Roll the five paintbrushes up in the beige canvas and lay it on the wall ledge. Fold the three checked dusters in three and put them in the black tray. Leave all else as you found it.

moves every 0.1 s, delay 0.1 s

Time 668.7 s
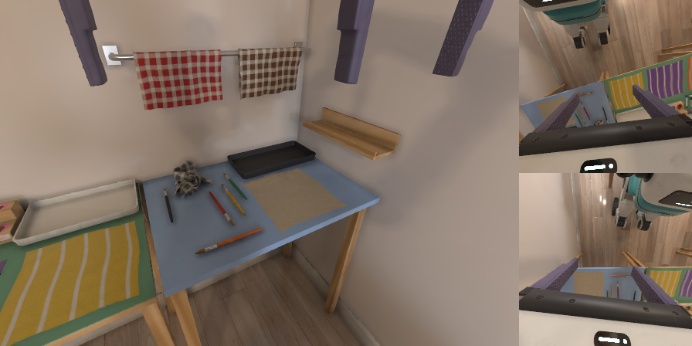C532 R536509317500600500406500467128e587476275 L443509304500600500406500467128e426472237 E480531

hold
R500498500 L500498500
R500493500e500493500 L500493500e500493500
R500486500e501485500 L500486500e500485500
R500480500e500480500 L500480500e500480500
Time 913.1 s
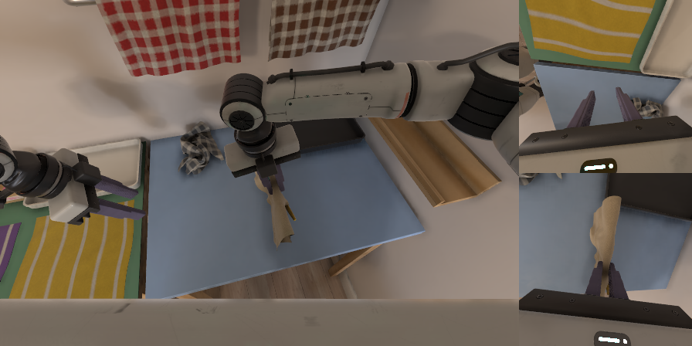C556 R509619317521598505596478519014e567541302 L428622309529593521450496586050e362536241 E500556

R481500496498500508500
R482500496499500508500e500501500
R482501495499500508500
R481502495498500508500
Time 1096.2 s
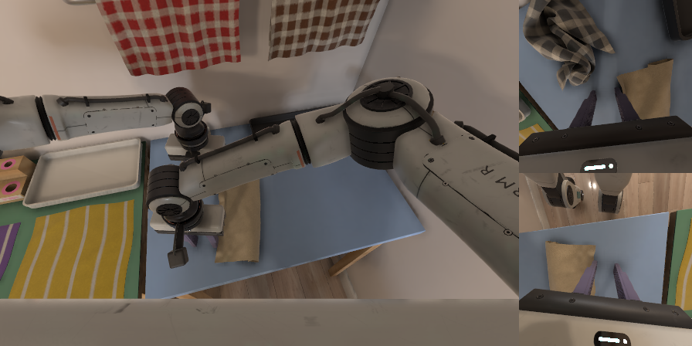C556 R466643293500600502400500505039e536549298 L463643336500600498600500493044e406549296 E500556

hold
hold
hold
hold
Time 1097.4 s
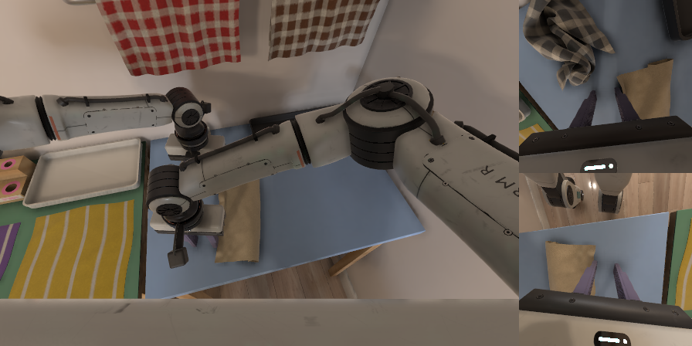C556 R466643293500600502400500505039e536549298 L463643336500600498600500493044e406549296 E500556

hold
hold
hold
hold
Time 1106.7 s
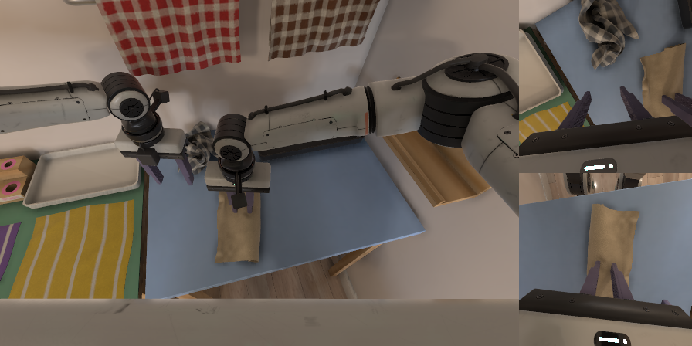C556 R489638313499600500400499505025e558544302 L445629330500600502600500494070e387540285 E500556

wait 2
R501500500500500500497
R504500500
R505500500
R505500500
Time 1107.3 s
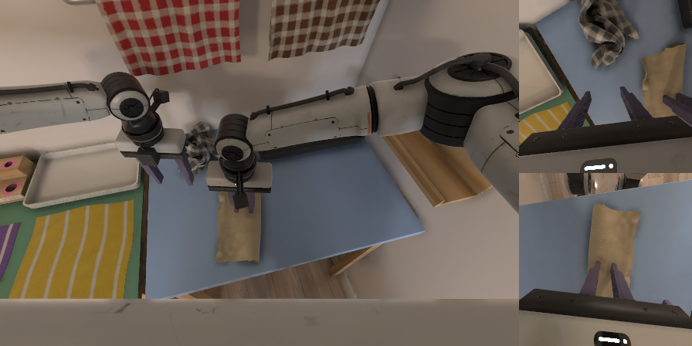C556 R490638313500600500400500505025e559544302 L445629330500600502600500494070e387540285 E500556

R505500500
R506500500
R506500500
R505500500500500500497
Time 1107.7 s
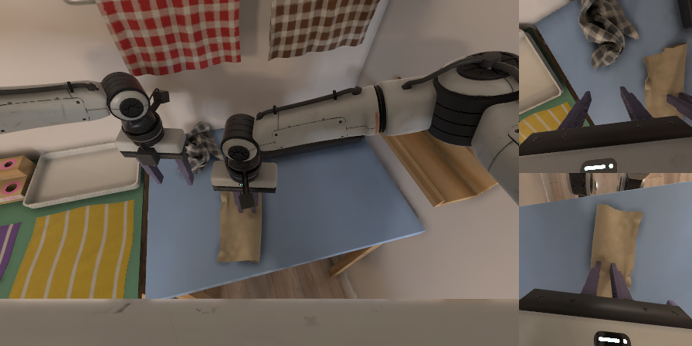C556 R492638313499600500400499505022e561543302 L445629330500600502600500494070e387540285 E500556

R505500500
R505500500
R505500500
R506501500e505496500
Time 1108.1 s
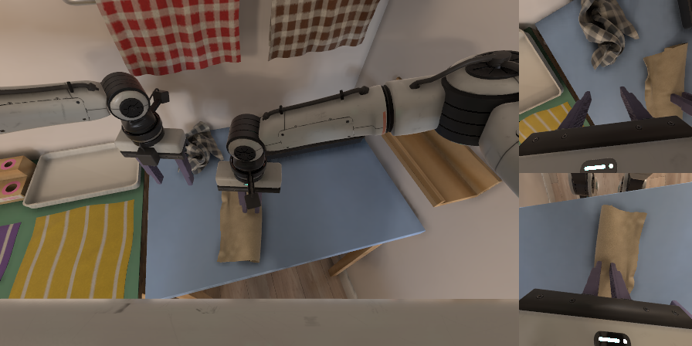C556 R494638313499600500400499505019e564543302 L445629330500600502600500494070e387540285 E500556

R506501500
R505500499
R505500499500500500497
R506500500
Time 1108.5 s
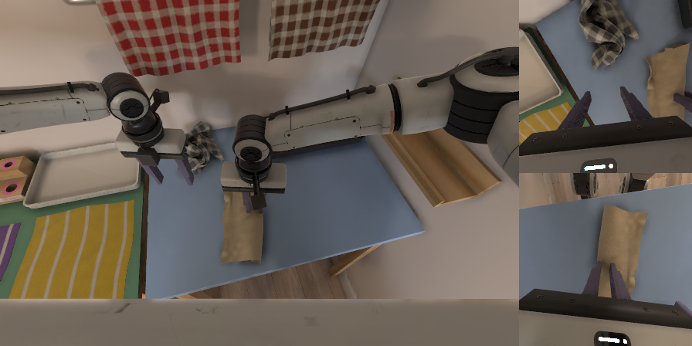C556 R497638313499600500400499505019e566542302 L445629330500600502600500494070e387541285 E500556

R506500500
R506500500
R505500500
R505500500
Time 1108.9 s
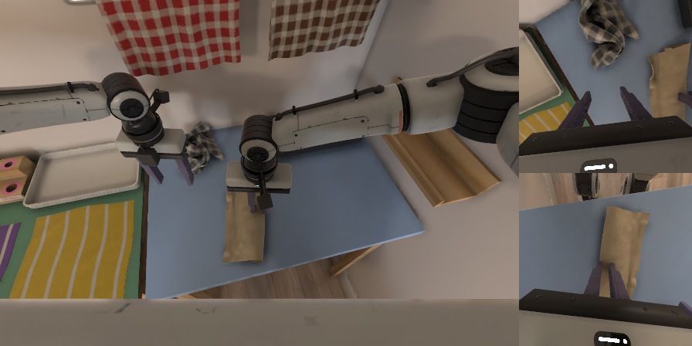C556 R499638313499600500400499505016e568542302 L445629330500600502600500494070e387541285 E500556

R504500500
hold
R500500500500500500503
R500500500
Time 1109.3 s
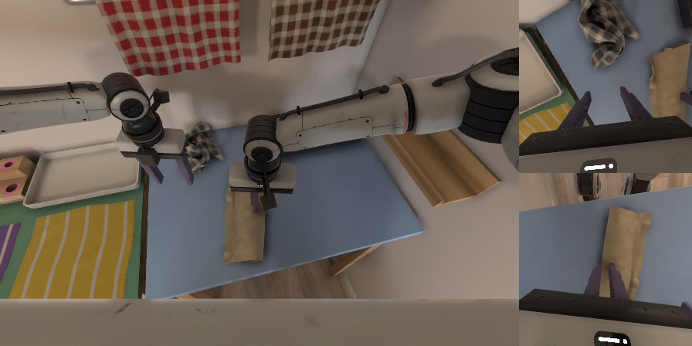C556 R501638313499600500400499505016e570542302 L445629330500600502600500494070e387541285 E500556

hold
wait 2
R500499500
R499498499
R499496498
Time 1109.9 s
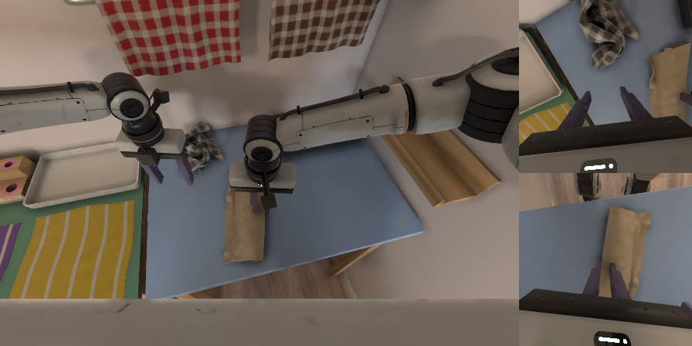C556 R501638313499600500400499505019e570542302 L445629330500600502600500494070e387541285 E500556

R498495497
R497494495 L503500502
R495494491500500500497 L507501504500500500490
R492496486 L514502506499500500500
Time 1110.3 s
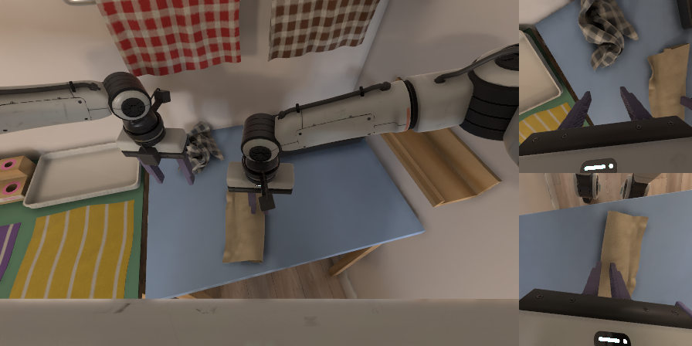C556 R500636311499600500400499505019e569541302 L446629331500600502600500494070e388541285 E500556

R489498480501500499500 L519502508499500500480
R486499476 L524502511499500500500
R485500474501499500496e483499501 L528503512499500500490
R486501475e484498501 L529504511499500500500
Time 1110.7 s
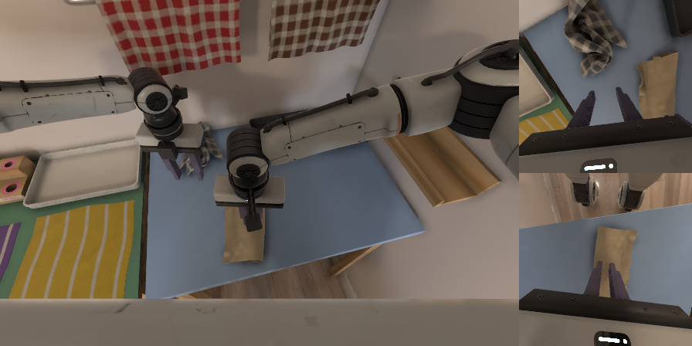C556 R494635302500600501400500505012e565541302 L455630335500600500600500494041e395542290 E500556

R487501478500500500500 L529504509499500500491
R488502484 L530506505499500500500e527504513
R488502490 L531507501500500500491e526504511
R490504495 L531509498e524505509
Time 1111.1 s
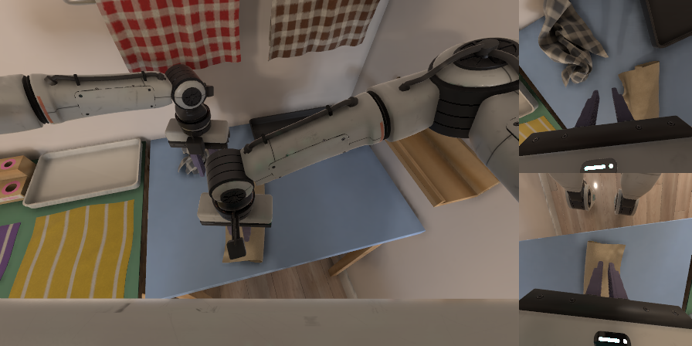C556 R488635294500600502400500505013e558540303 L468632337500600498600500493023e407544297 E500556

R491505498 L530510496500500500491
R492505499 L527510496
R493505499 L524509496
R495506499 L517508497
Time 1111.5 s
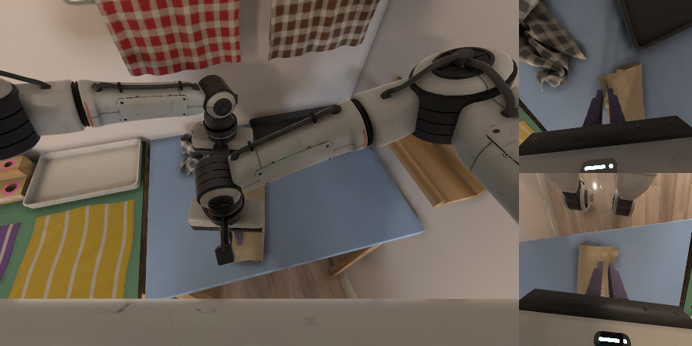C556 R484637292500600502400500505013e554542302 L481637336499600498600500493013e418547300 E500556

R497507499 L510508498
R499507500 L504508500
R500506500 L502508500
R500506500 L500507500
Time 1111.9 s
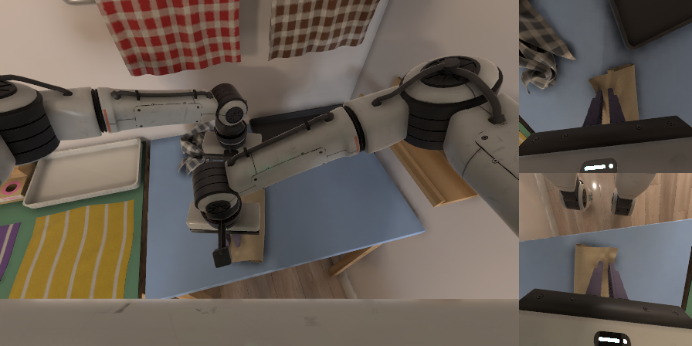C556 R483640292500600502400500505013e552544302 L485640335500600498600500494013e423550301 E500556

R500506500 L499506500
R500505500 L499507500
R500503501 L499508500
hold
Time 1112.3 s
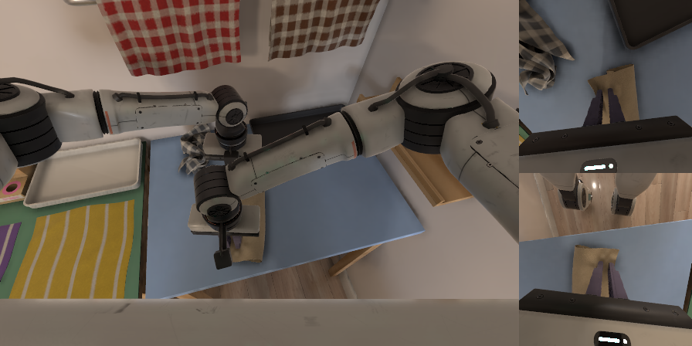C556 R479642291500600502400500503012e547545302 L480640334500600498600500495013e418550299 E500556

hold
hold
hold
hold
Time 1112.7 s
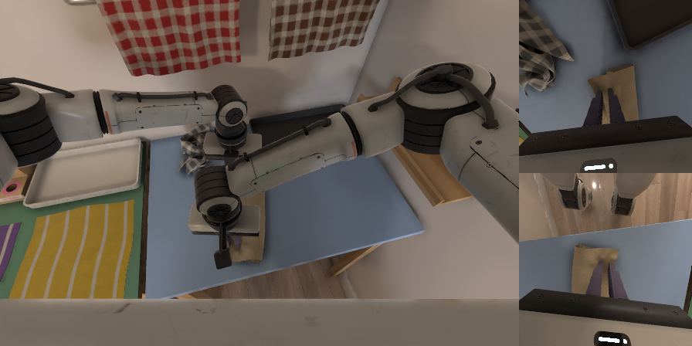C556 R479642292500600502400500503012e547546302 L480640335501600498600499495013e418550299 E500556

hold
R500501501
hold
hold
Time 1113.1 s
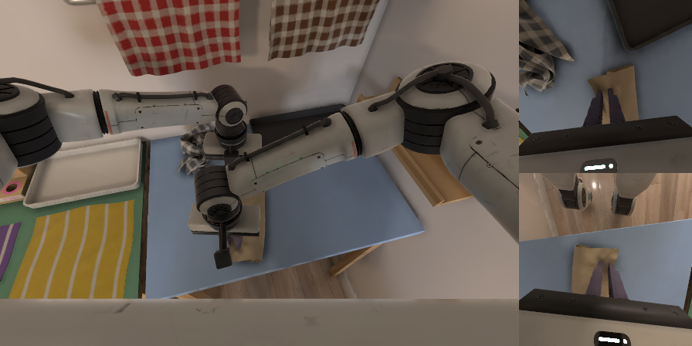C556 R479642292500600502400500503013e547546302 L480640335501600498600499495013e418550299 E500556

hold
hold
R500500501
hold
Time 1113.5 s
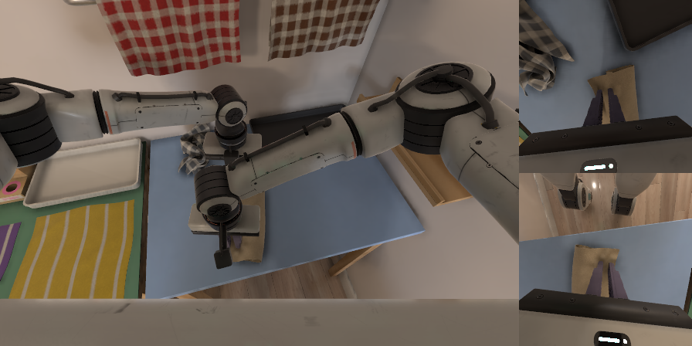C556 R479642292500600502400500503013e547546302 L480640335501600498600499495013e418550299 E500556

L498507498
R500501501 L498506498
L498504498
R500501500 L498503498
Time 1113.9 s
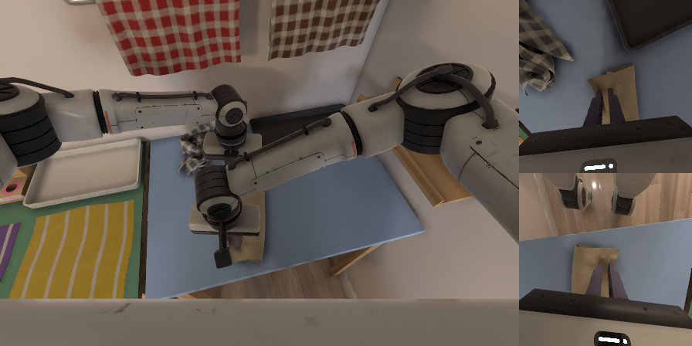C556 R479642292500600502400500503013e547546302 L480640335501600498600499495013e418550299 E500556

R500501500
R498501500 L496503499
R496501500 L494502499
R494501500 L492502499
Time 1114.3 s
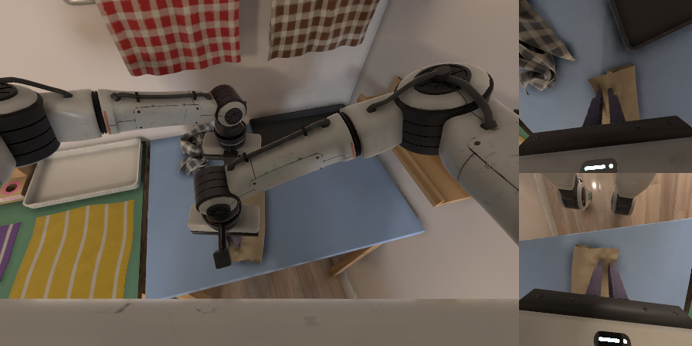C556 R478642292500600502400500503013e547546302 L479640334500600498600500495013e417550299 E500556

R494501500 L492502499
R495501500 L494502499
R495501500 L494501500
R495502500 L494501501
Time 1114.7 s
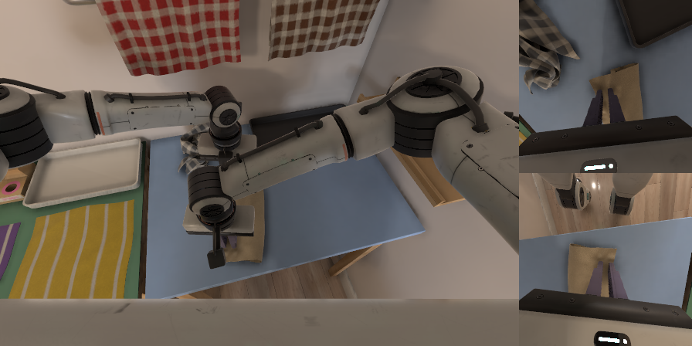C556 R480643293500600502400500505013e549547301 L482641335500600498600500493013e420550300 E500556

R495502500 L494501501
R495503500 L494502500
R494502500 L494502500
R494502500 L494502500
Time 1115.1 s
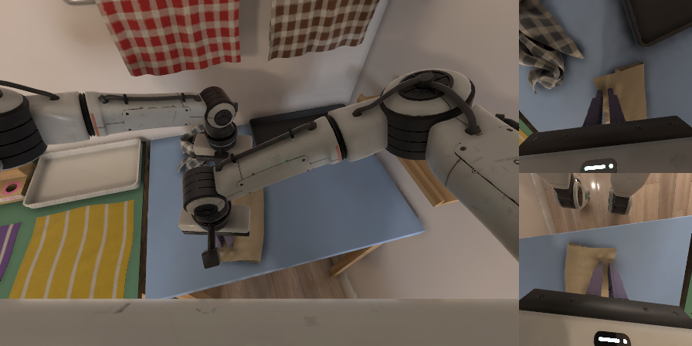C556 R474643292500600502400500503012e543547301 L473641334500600498600500495013e413550297 E500556

R494502500 L494502501
R495502500 L495502501
R495502500 L495502500
R494501500 L494502500
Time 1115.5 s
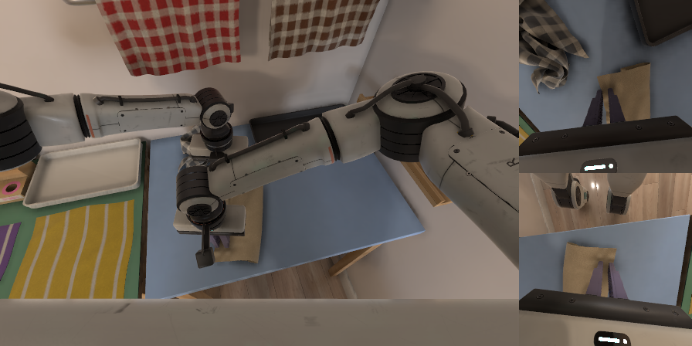C556 R471643292500600501400500503012e541548300 L471642334500600498600500495013e412550297 E500556

R495501500 L494502501
hold
hold
hold
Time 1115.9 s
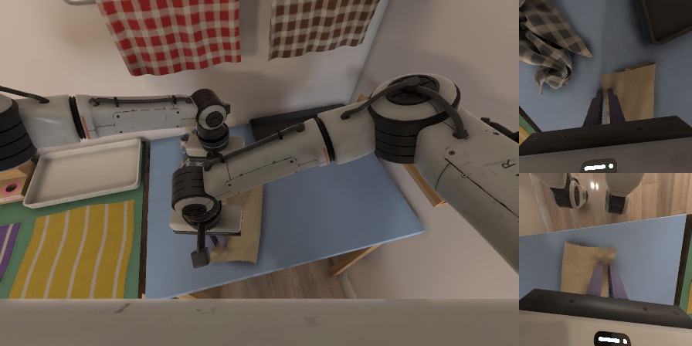C556 R474643293500600501400500505012e544549300 L475643336500600498600500493013e415551299 E500556

hold
L500501500
L500503500
L500504500
L500504499
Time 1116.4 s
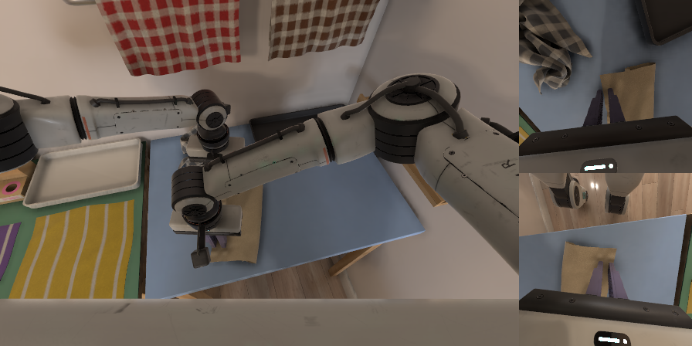C556 R470643292500600502400500503012e539548300 L469643334500600498600500495013e410551296 E500556

hold
L500503500
L500502500
hold
L498502499
L497502500
L495502500
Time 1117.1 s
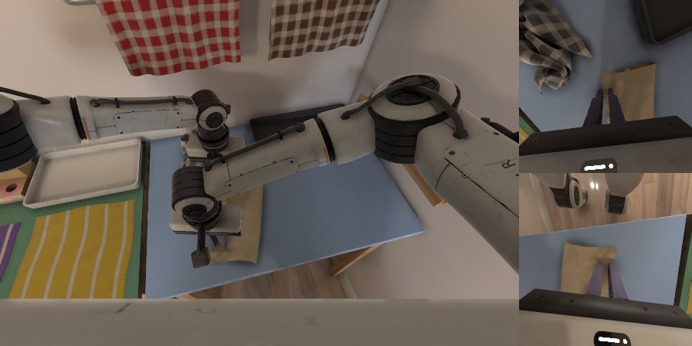C556 R470643292500600502400500503012e539548300 L469643334500600498600500495013e410551296 E500556

L494502500
L494502500
L494502500
L494502500
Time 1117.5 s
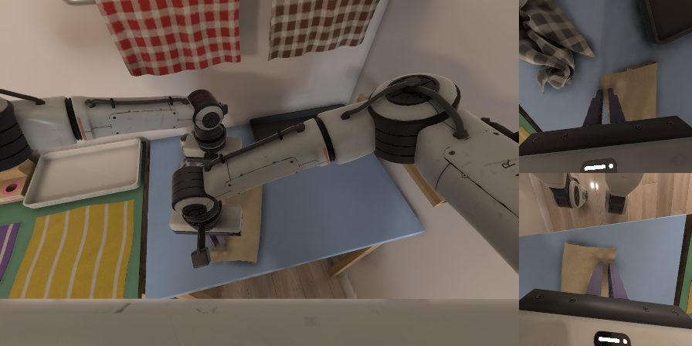C556 R470643292500600502400500503012e539548300 L467643335500600498600500495013e409551296 E500556

L494503500
L494503500
L493503499
L493503499
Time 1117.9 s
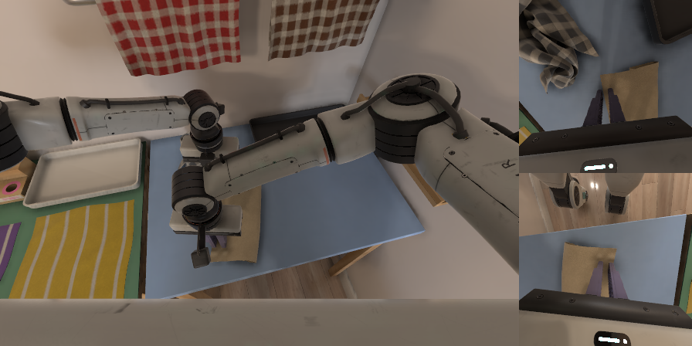C556 R470643292500600502400500503013e539548300 L466643335500600498600500495013e407551295 E500556

L493503500
L493503500
L494503500
L494503500
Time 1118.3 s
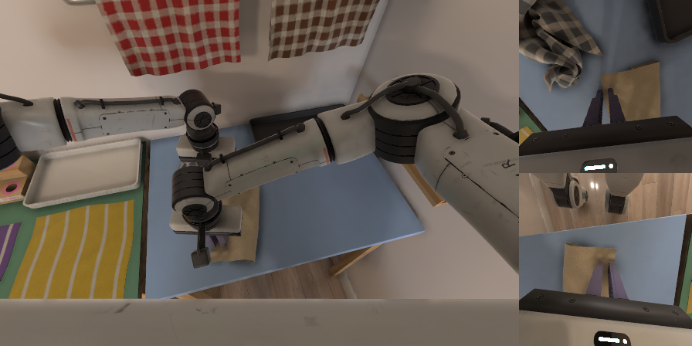C556 R470643292500600502400500503012e539548300 L463643335500600498600500495013e406550295 E500556

L493503499
L494503499
hold
hold
